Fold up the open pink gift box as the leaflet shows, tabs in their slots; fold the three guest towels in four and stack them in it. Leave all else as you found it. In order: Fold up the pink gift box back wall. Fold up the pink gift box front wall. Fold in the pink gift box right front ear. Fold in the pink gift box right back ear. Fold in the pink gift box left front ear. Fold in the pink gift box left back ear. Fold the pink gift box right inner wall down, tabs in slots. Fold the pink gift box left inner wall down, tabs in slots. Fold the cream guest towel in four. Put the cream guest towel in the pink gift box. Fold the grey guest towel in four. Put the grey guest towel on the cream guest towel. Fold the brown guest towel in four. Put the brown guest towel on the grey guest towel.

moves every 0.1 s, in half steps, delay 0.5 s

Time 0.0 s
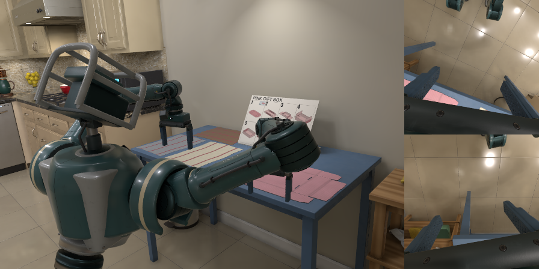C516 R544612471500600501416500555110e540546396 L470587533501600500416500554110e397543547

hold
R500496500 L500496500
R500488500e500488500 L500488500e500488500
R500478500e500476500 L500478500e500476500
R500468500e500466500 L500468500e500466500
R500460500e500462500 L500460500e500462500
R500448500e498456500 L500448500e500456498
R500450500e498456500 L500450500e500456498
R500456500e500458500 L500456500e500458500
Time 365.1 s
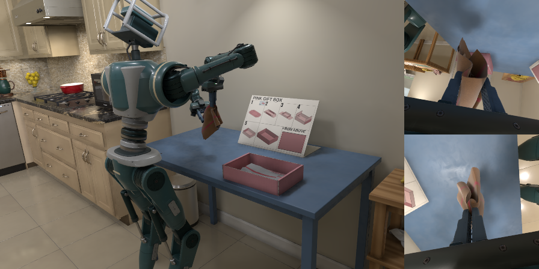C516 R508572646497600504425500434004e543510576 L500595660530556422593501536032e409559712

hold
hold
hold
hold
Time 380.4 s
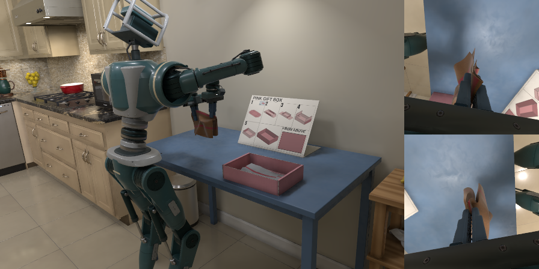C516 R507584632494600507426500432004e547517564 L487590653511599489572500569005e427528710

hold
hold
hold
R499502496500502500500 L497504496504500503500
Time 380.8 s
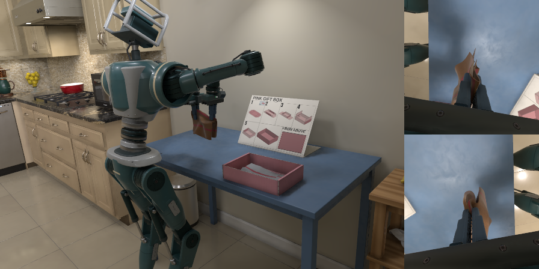C516 R506585631493600507427500432004e547516563 L487589652505600494573500568005e431526708

R495502493502502502500 L495508491507500505500
R493502491504500503500 L498510488507500505500
R493500493505500505500 L497508490507500507500
R494498497 L497506492
hold
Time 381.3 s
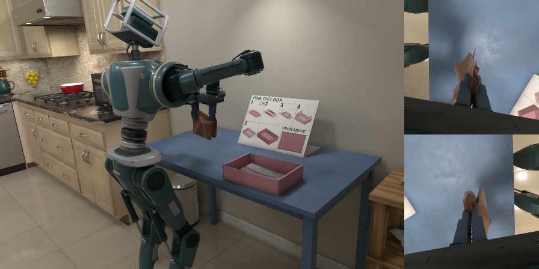C516 R506585631493599507427500432004e547516563 L486590652504600495573500568005e432526708

hold
hold
hold
hold
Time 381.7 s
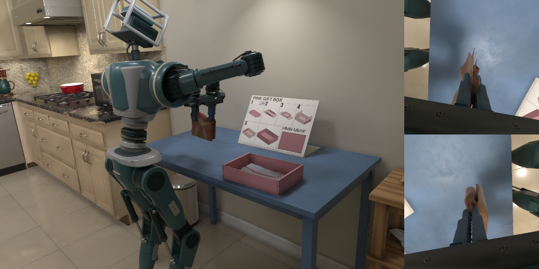C516 R505586629490599510427500432004e547517560 L486591650500600500573500568005e437526705

B500498500
B499495500
B498491500
B497488500
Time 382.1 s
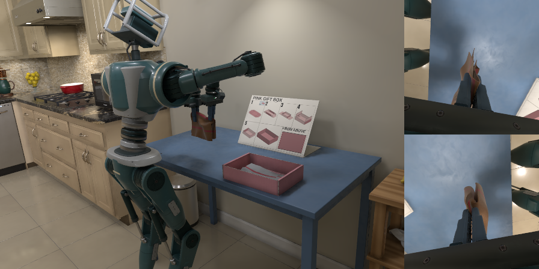C516 R505586629490599510427500432004e547517560 L486591650500600500573500568005e437526705

B497484500
B496480500
B495477500
B495475500
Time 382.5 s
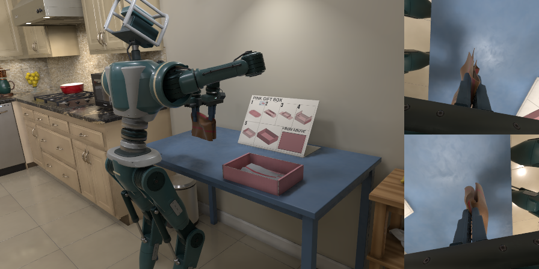C516 R506586627490599510427500432004e548517558 L487591647500600500573500568005e438526703

B494472500
B494469500
B493467500
B493466500
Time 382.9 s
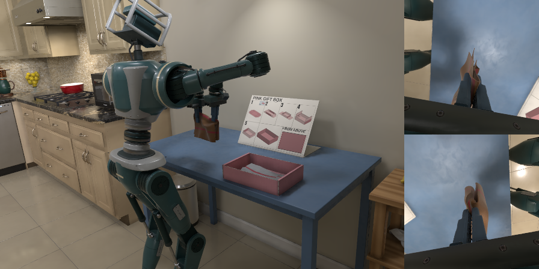C516 R511586619490599510427500432004e552517551 L492591640500600500573500568005e442526696

B493464500
B492463501
B492461501
B492461500
